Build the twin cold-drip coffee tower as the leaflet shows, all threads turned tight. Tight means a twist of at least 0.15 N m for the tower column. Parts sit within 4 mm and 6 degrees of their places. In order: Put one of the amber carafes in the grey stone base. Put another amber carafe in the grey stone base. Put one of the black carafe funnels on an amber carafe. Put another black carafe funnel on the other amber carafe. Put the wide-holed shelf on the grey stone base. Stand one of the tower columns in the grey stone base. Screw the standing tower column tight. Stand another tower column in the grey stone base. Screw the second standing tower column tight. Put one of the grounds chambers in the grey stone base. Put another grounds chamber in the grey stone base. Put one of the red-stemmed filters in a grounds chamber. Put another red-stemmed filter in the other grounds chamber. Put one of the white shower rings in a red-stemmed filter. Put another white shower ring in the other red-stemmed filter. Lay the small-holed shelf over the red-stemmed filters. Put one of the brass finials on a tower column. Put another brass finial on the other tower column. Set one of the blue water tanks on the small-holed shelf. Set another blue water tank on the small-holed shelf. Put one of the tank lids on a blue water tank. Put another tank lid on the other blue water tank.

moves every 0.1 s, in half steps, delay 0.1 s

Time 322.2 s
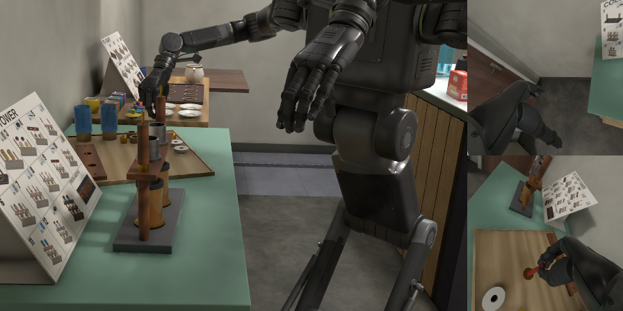C519 R447596628500600500462500407003t515536624i524553626m506554625r490540559l479539554e524532681 L532548440500600500569500573096t515512623i521394624m504394625r487393622l472396602e628493447

R472428415e444478487
R476432412r499501498l500501498e440476483
R482436410e442480481
R488440406
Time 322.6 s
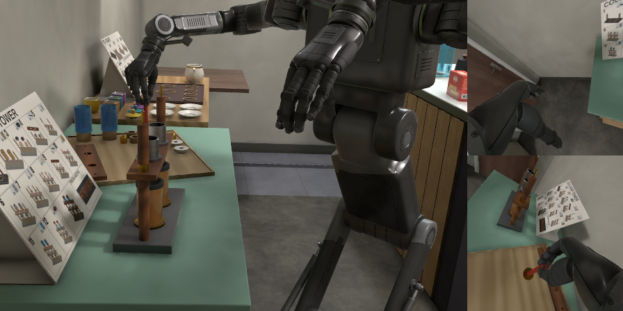C519 R442581610500600500462500407002t515536624i524553626m506554625r490541557l478541552e513528678 L532548439500600500569500572096t515512623i521394624m504394625r487393622l472396602e628492447

R492442402r500502499l500501500
R498448398
R502452396
R506456394
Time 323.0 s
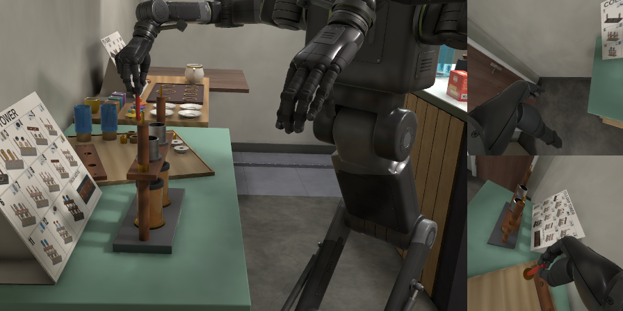C519 R440570589500600500462500407002t515536624i524553626m506554625r490543556l478542551e499522672 L532548439500600500569500573096t515512623i521394624m504394625r487393622l472396602e628493447

R508458396
R510458396
R510458398
R512460396
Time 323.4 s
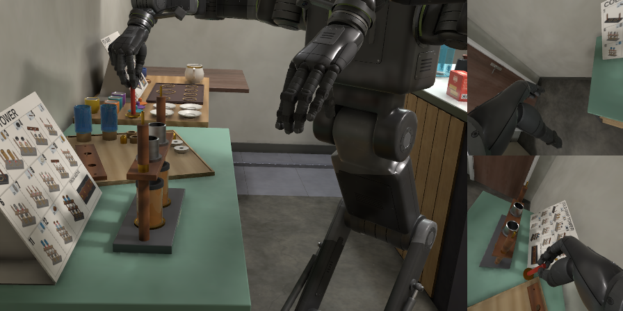C519 R442561566500600500462500407002t515536624i524553626m506554625r490543556l478542551e484516661 L532548439500600500569500572096t515512623i521394624m504394625r487393622l472396602e628493447

R512462396
R518464396e448460419
R524468396
R532474395
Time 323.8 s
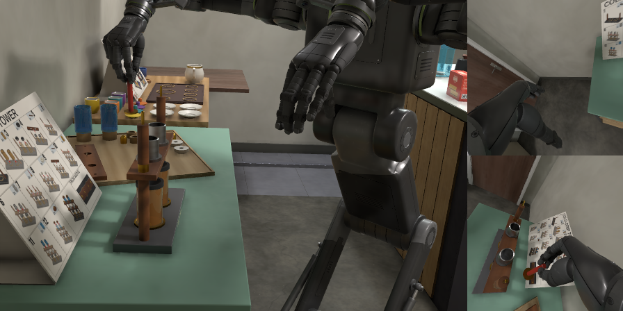C519 R445554544500600500462500407002t515536624i524553626m506554625r490543556l478542551e472509645 L532548439500600500569500572096t515512623i521394624m504394625r487393622l472396602e628493447

R538484397
R546488399
R550494405e478474410
R546496417e486474418
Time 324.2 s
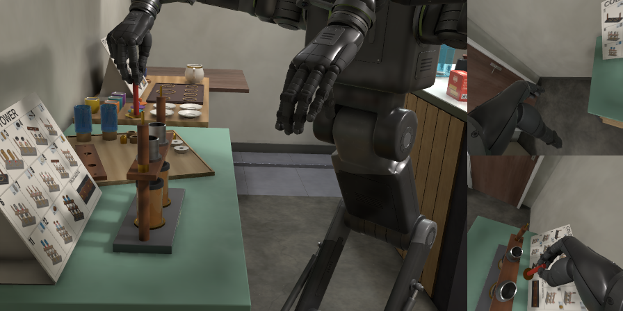C519 R453551521500600500462500407002t515536624i524553626m506554625r490543556l478542551e464503625 L532548439500600500569500572096t515512623i521394624m504394625r487393622l472396602e628492447

R541500431
R531510451
R517520472
R508520488
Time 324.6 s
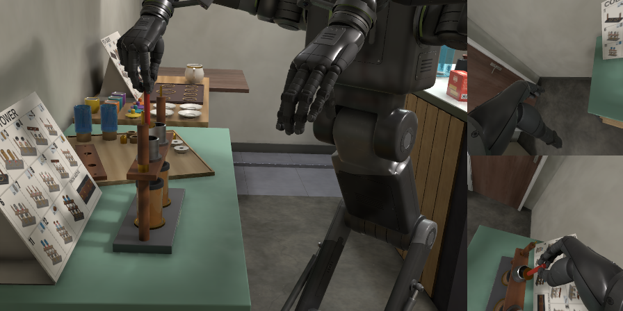C519 R460553508500600500462500407002t515536624i524553626m506554625r490543556l478542551e462499610 L532548439500600500569500572096t515512623i521394624m504394625r487393622l472396602e628493447

R504516498
hold
hold
hold
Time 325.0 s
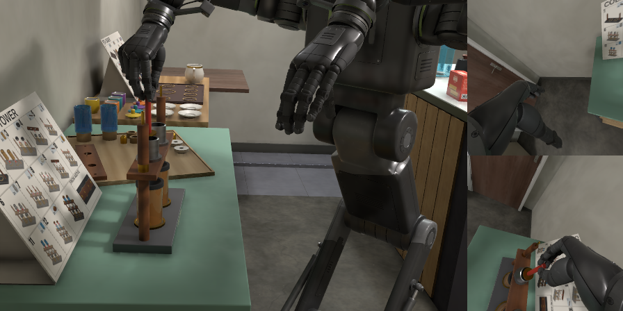C519 R461556507500600500462500407002t515536624i524553626m506554625r490543556l478542551e461500608 L532548439500600500569500572096t515512623i521394624m504394625r487393622l472396602e628493447

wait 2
R502498506
hold
R502498504
hold
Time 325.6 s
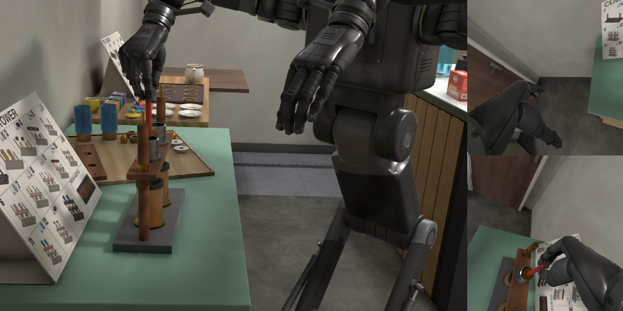C519 R461556507500600500462500407002t515536624i524553626m506554625r490543556l478542551e461500608 L532548439500600500569500573096t515512623i521394624m504394625r487393622l472396602e628493447

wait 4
R502500502498500500500
R502502504496500500500
R502504506494500500500t500510497
R502504504492500500500
